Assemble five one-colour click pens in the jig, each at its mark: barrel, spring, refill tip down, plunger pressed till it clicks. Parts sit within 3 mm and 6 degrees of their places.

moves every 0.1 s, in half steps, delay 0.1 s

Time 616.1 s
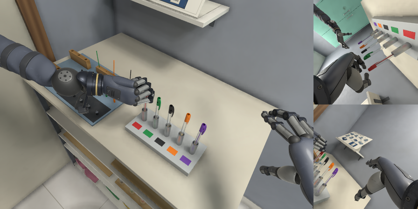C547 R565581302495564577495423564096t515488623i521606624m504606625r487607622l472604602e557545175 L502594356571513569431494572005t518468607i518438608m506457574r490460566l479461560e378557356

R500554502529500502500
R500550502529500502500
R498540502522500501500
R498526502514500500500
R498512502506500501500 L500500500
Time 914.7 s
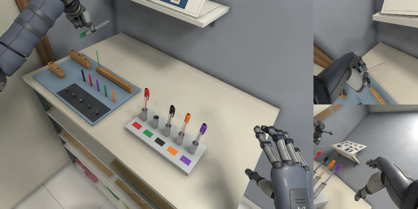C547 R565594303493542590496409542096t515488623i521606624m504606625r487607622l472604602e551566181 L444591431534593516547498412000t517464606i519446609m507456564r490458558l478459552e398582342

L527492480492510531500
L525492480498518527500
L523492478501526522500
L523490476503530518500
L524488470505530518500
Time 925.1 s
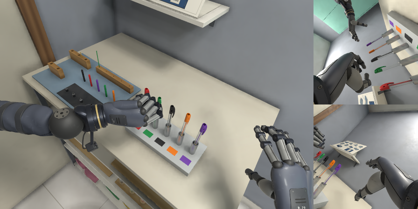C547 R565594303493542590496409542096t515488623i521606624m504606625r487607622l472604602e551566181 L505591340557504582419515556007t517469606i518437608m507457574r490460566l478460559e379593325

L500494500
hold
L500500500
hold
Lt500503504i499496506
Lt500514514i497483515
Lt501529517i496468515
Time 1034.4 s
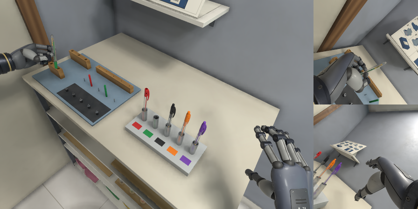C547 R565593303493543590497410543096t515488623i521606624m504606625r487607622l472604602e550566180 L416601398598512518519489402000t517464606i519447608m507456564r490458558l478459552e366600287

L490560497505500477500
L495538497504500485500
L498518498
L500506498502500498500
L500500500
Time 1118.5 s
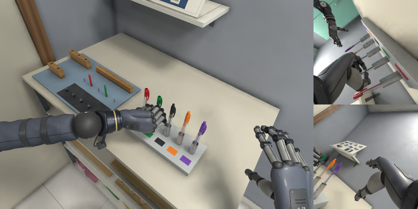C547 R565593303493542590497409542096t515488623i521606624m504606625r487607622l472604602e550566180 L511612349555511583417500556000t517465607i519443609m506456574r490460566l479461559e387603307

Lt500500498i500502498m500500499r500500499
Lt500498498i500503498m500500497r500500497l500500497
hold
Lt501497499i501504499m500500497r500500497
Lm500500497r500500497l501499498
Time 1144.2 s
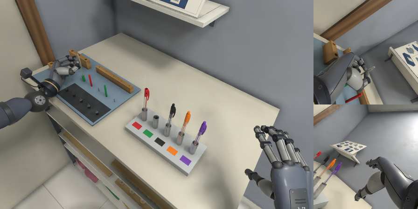C547 R565593303493542590497409542096t515488623i521606624m504606625r487607622l472604602e550566180 L433611408582485555556501417000t518463606i518445609m506456565r490457557l478459552e368600296

L508496501
L508496497
L503498492
L499498490
L495498493t500496498i501505497
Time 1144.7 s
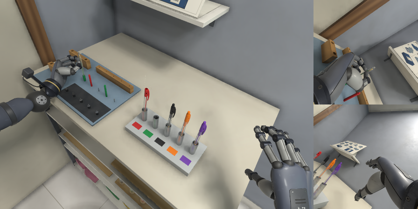C547 R565593303493542590497409542096t515488623i521606624m504606625r487607622l472604602e550566180 L434610407582485555556501417000t518463606i518445609m506456565r490457557l478459552e370601295

L493496497
L492496501
L492498503
L495498507
L499498508
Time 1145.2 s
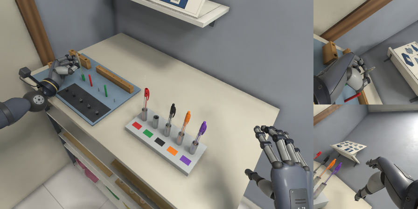C547 R565593303493542590497409542096t515488623i521606624m504606625r487607622l472604602e550566180 L433609407582485555556501417000t518463606i518445609m506456565r490457557l478459552e368600295

L501502506
L500508502
L500508500
L500506498
L499502496
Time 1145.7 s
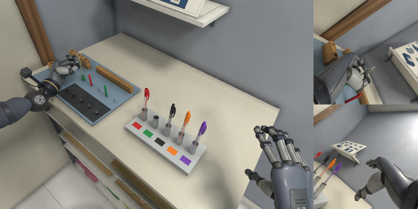C547 R565593303493542590497409542096t515488623i521606624m504606625r487607622l472604602e550566180 L433610407582485555556501417000t518463606i518445609m506456565r490457557l478459552e368600296

L499500492
L501496492
L505496493i501506496
L508498499
L508498503
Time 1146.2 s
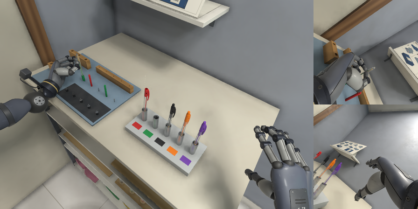C547 R565593303493542590497409542096t515488623i521606624m504606625r487607622l472604602e550566180 L433610406582485555556501417000t518463606i518445609m506456565r490457557l478459552e368601294

L507498505
L503496508
L497496508
L493496507
L492496501
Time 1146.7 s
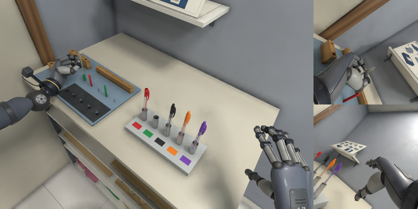C547 R565593303493542590497409542096t515488623i521606624m504606625r487607622l472604602e550566180 L434609408582485555556501417000t518463606i518445609m506456565r490457557l478459552e370601295

L492498497
L495504497
L498508498
L500510500
L500508502
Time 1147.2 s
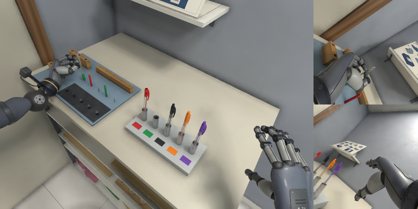C547 R565593303493542590497409542096t515488623i521606624m504606625r487607622l472604602e550566180 L433610407582485555556501417000t518463606i518445609m506456565r490457557l478459552e368600295

L503504504
L507500503
L508498499
L507496495
L505496493t500497499i501506496
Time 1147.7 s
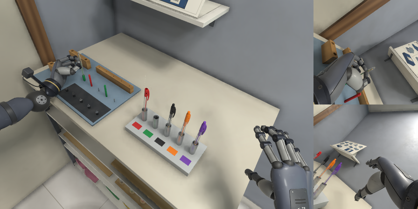C547 R565593303493542590497409542096t515488623i521606624m504606625r487607622l472604602e550566180 L434610408582485555556501417000t518463606i518445609m506456565r490457557l478459552e369601296

L501496492
L495494493
L493494495
L492494499
L492494503
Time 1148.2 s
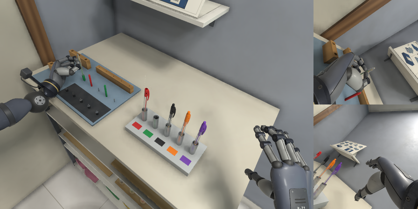C547 R565593303493542590497409542096t515488623i521606624m504606625r487607622l472604602e550566180 L433610406582485555556500417000t517464607i519445608m506456565r490457557l478459552e369601294

L497494505
L499496506
hold
hold
hold
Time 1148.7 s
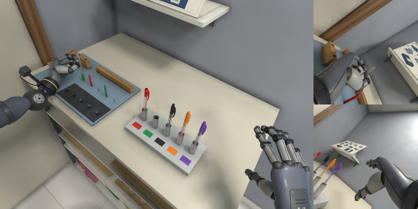C547 R565593303493542590497409542096t515488623i521606624m504606625r487607622l472604602e550566180 L433609407582485555556501417000t518465607i519446608m506456565r490457557l478459552e368601295

hold
L502506500
L502512500
L499510496
L499504492t501495497i501504498
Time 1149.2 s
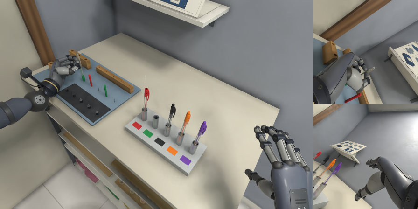C547 R565593303493542590497409542096t515488623i521606624m504606625r487607622l472604602e550566180 L433610407582485555556501417000t518465607i519446608m506456565r490457557l478459552e368600295

L503500492
L507500495
L510500501
L509500507
L501500510
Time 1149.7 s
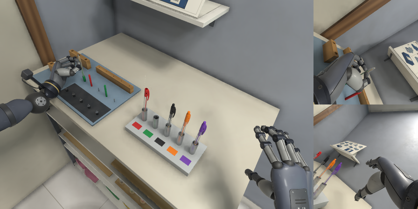C547 R565593303493542590497409542096t515488623i521606624m504606625r487607622l472604602e550566180 L434611406582485555556501417000t518465607i519446608m506456565r490457557l478459552e369601295

L496500511
L491498505
L490498499
L491500493
L496500488
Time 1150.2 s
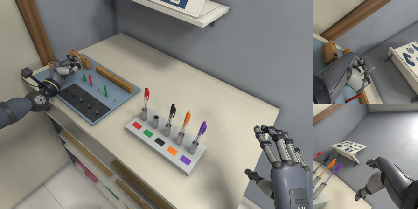C547 R565593303493542590497409542096t515488623i521606624m504606625r487607622l472604602e550566180 L433611407582485555556500417000t518465607i519446608m506456565r490457557l478459552e369600296

L504500489
L509500495
L510498503
L509500507
L501500510
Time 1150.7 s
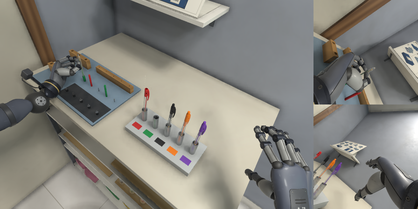C547 R565593303493542590497409542096t515488623i521606624m504606625r487607622l472604602e550566180 L434610406582485555556501417000t518465607i519446608m506456565r490457557l478459552e369601294

L495500509
L491498505
L490500499t501494497i500503499
L491500493
L496500488
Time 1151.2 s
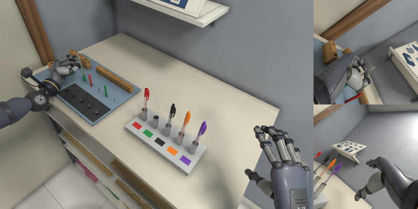C547 R565593303493542590497409542096t515488623i521606624m504606625r487607622l472604602e550566180 L433611407582485555556500417000t518464607i519446608m506456565r490457557l478459552e369600296

L505498491
L509500495
L510500501
L509500507
L501498510
